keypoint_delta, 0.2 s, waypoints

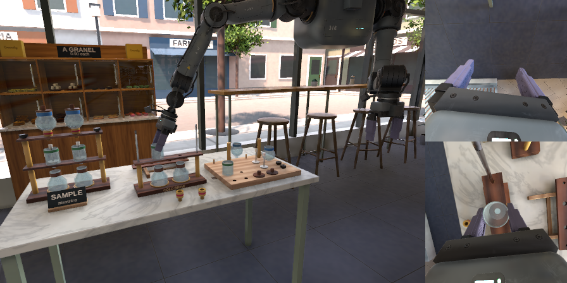R -235 275 996, -38 91 -18, -43 0 90, 48. L 601 214 865, 0 100 0, 98 0 21, 94. Base. Camera 1181, 0 25 97, 100 2 0

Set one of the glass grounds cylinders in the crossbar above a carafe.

R500501500506500486493500514 L500500500 B500500500
